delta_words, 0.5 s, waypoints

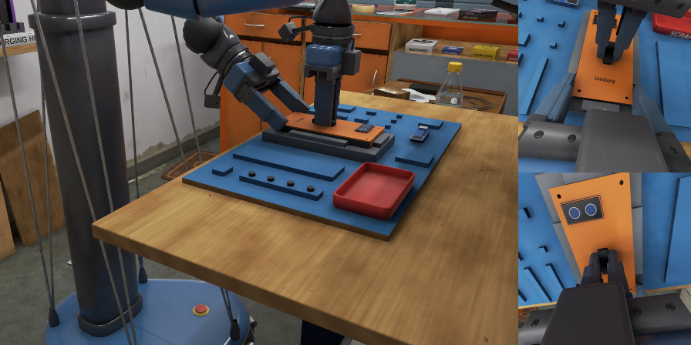R 118 242 788, 0 100 0, -50 0 -87, 13. L 60 251 821, 71 57 -41, -50 0 -87, 80. Base. Camera 296, 1 40 92, 100 -2 0

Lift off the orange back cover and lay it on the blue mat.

R up 10 cw 1 close 12 L right 1 down 4 away 1 tipleft 1 close 8 B500500500
